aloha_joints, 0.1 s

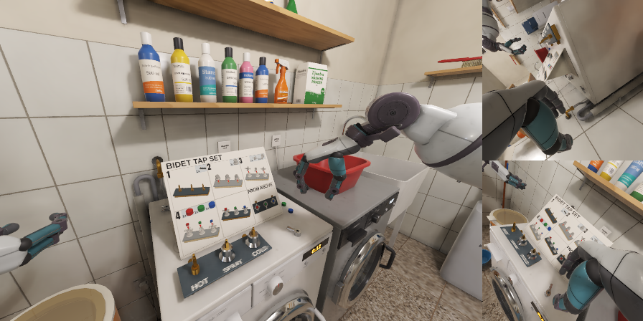R joints 152 94 -90 124 102 -75 4, 548 -418 201, 0 1 -100, 87 50 0, 47, tips 21 24 153, 30 91 155, 6 92 155. L joints 170 80 -140 130 6 -8 -5, 729 263 175, 99 -3 -11, 4 99 12, 50, tips 21 -23 153, 30 -93 155, 6 -94 154. Torso joints 290. Base. Head -25 18. Camera 260 -39 433, 86 -40 -31, -42 -91 0
[2.971, 1.390, -2.437, 2.276, 0.112, -0.144, -0.087, 0.42, 0.021, -0.023, 0.153, 0.030, -0.093, 0.155, 0.006, -0.094, 0.154, 2.650, 1.634, -1.573, 2.172, 1.784, -1.313, 0.063, 0.39, 0.021, 0.024, 0.153, 0.030, 0.091, 0.155, 0.006, 0.092, 0.155, 0.290, 0.000, 0.000, 0.000, -0.437, 0.320]

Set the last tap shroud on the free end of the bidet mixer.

[2.981, 1.381, -2.442, 2.278, 0.181, -0.165, -0.123, 0.42, 0.021, -0.023, 0.153, 0.030, -0.094, 0.154, 0.006, -0.094, 0.154, 2.650, 1.634, -1.573, 2.173, 1.784, -1.313, 0.063, 0.39, 0.021, 0.025, 0.153, 0.030, 0.091, 0.155, 0.006, 0.092, 0.155, 0.290, 0.000, 0.000, 0.000, -0.437, 0.320]
